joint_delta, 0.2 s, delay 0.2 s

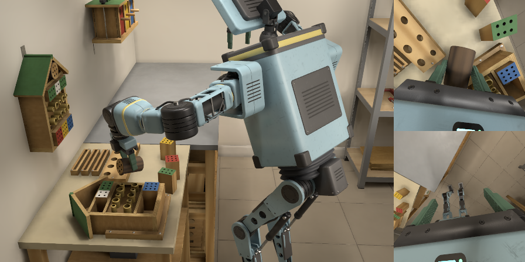R joints 130 37 -65 110 -66 116 -99, 399 -166 1175, 0 0 -100, 0 -100 0, 110. L joints 105 111 -92 113 -83 79 84, 263 566 898, -2 -14 -99, -99 11 1, 55. Torso joints 422. Base. Camera -837 1251 1665, 66 -61 -45, -68 -73 -1

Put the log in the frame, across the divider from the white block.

R499500500500500500500500 L462472536550315497636490
